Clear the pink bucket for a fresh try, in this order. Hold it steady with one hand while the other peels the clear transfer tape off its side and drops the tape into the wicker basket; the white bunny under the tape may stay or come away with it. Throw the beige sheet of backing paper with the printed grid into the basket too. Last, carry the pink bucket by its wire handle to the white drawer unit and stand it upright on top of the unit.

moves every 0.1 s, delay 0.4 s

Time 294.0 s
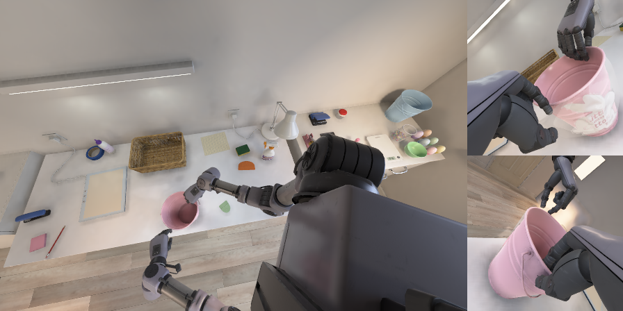C564 R444722288472596500433481428000t515539624i521552625m505552625r489553622l469561609e537648274 L419717242492596528525529408008t515470624i522438626m505456574r489460566l473462560e497648184

Lt500497501i500505500
Lt500497501i500506500
Lt500496500i500506499
Lt500494500i500506499
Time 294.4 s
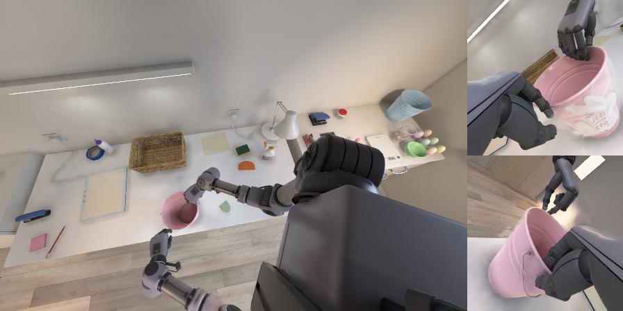C564 R444722288472596500433481428000t515539624i521552625m505552625r489553622l469561609e537648274 L419717244492596528525529408002t515466624i521443626m505456574r489460566l473462560e497648185

Lt500494499i500505498
Lt500494500
Lt500492499
Lt501493498r500500499l500500499
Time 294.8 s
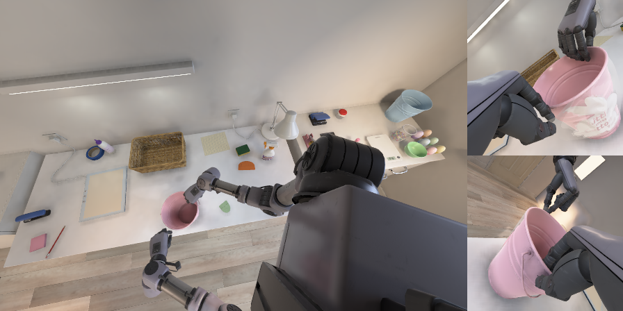C564 R444722288472596500433481428000t515539624i521552625m505552625r489553622l469561609e537648274 L419717244492596528525529408000t515463625i521449626m505456574r489460566l473462560e497647185

Lt501488496i499511496m500500497r500500497l500500498
Lt502484494i499516494l500500497
Lm500500497r500500497
Lm500500497r500500497l500500498
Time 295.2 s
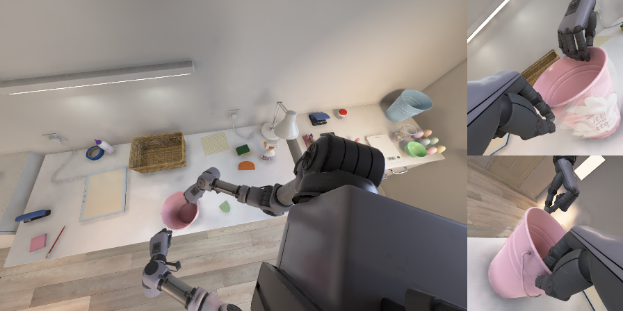C564 R444722288472596500433481428000t515539624i521552625m505552625r489553622l469561609e537648274 L419717244492596528525529408000t514460626i521448626m505456574r489460566l473462560e497647185

Li499515494m500500497l500500498
Lt504485495m500500497r500500497l500500498
Li499515494m500500497r500500497l500500498
Lm500500497l500499498
